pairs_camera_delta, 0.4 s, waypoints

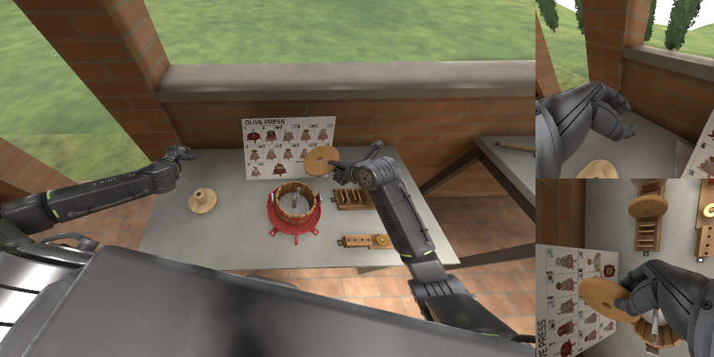R 225 -49 628, -58 -40 71, 54 46 70, 8, tips 13 27 104, 20 48 105, 6 48 105, -9 35 47, -18 35 43. L -282 -93 655, 43 -15 89, 79 55 -28, 26, tips 13 -20 104, 18 -59 106, 4 -58 105, -10 -59 102, -23 -60 91. Base. Camera 774, 0 -55 -83

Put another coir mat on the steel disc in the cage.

R: position x=-75 y=+85 z=-42 rotation rx=-2.6 ry=-28.0 rz=+17.4 grip=-8 thumb thumb_x=+1 thumb_y=+19 thumb_z=-7 index index_x=-1 index_y=-10 index_z=-4 middle middle_x=-1 middle_y=-9 middle_z=-4 ring ring_x=+0 ring_y=+0 ring_z=+0 little little_x=+0 little_y=+0 little_z=+0 | L: position x=-1 y=+0 z=+0 grip=+1 thumb thumb_x=+0 thumb_y=+0 thumb_z=+0 middle middle_x=+0 middle_y=+0 middle_z=+0 little little_x=+0 little_y=+1 little_z=+0 | base forward=+0 left=+0 turn_left=+0.0
